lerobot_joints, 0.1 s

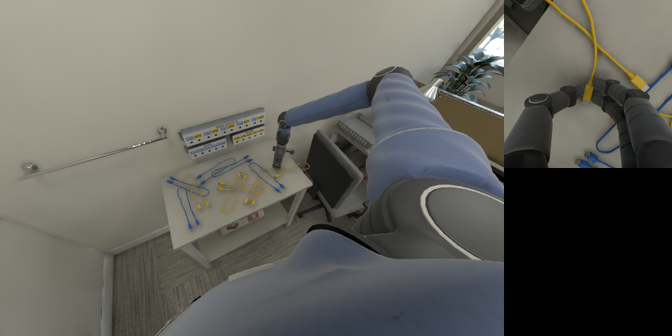R joints 84 56 -123 87 -52 -2 -11, 708 -537 22, 0 0 -100, -68 74 0, 11, tips 0 -17 176, 15 16 178, -15 16 178. Torso joints 881. Base. Head -27 51. Camera 124 -43 910, 56 -28 -78, -45 -89 0
{"j1.pos": 84.0, "j2.pos": 56.0, "j3.pos": -123.3, "j4.pos": 86.8, "j5.pos": -51.7, "j6.pos": -1.6, "j7.pos": -11.1, "grip.pos": 7, "thumb_x.pos": 0.0, "thumb_y.pos": -17.4, "thumb_z.pos": 175.8, "index_x.pos": 15.2, "index_y.pos": 16.1, "index_z.pos": 177.8, "middle_x.pos": -15.2, "middle_y.pos": 15.7, "middle_z.pos": 177.8, "t1.pos": 880.6, "forward.pos": 0.0, "left.pos": 0.0, "turn_left.pos": 0.0, "pan.pos": -26.9, "tilt.pos": 51.0}

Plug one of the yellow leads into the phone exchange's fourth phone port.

{"j1.pos": 83.8, "j2.pos": 55.9, "j3.pos": -123.3, "j4.pos": 86.8, "j5.pos": -51.5, "j6.pos": -1.6, "j7.pos": -11.1, "grip.pos": 13, "thumb_x.pos": 0.0, "thumb_y.pos": -22.3, "thumb_z.pos": 175.8, "index_x.pos": 15.2, "index_y.pos": 21.6, "index_z.pos": 177.8, "middle_x.pos": -15.2, "middle_y.pos": 21.3, "middle_z.pos": 177.8, "t1.pos": 880.4, "forward.pos": 0.0, "left.pos": 0.0, "turn_left.pos": 0.0, "pan.pos": -26.9, "tilt.pos": 51.0}
